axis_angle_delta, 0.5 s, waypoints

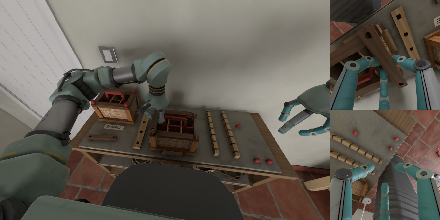R 376 -377 264, 0 0 -100, -100 -2 0, 51, tips 0 -34 147, 29 17 147, -29 17 147. L 428 89 177, 0 5 -100, -1 100 5, 25, tips 0 26 147, 15 -11 144, -13 -11 145. Base. Camera 106 9 567, 69 9 -72, 13 -99 0

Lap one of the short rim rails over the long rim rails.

right position: 0.0 0.0 0.0; rotation: -0.99 -0.11 0.10 0.1; gripper: 5.2; thumb: 0.0 0.0 0.0; index: 0.0 0.0 0.0; middle: 0.0 0.0 -0.1
left position: 0.1 0.3 -1.4; rotation: 0.44 -0.90 0.06 2.1; gripper: 1.0; thumb: 0.0 -1.0 -0.4; index: -0.3 0.5 -0.2; middle: 0.5 0.6 -0.3
base: 0.0 0.0 0.0
